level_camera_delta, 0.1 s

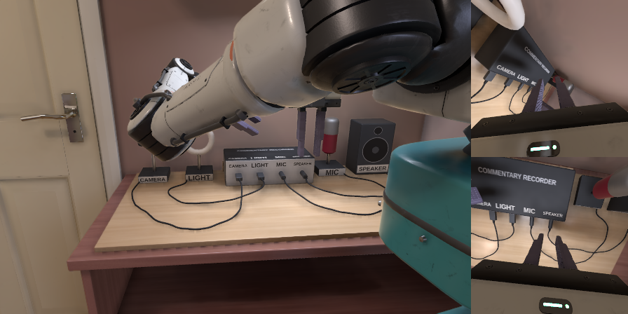R 191 245 777, 0 100 0, 100 0 8, 31. L 51 192 854, 72 56 41, 20 -73 66, 30. Base. Camera 369, 0 32 95, 100 1 0

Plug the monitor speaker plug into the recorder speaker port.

R500499498 L500501500
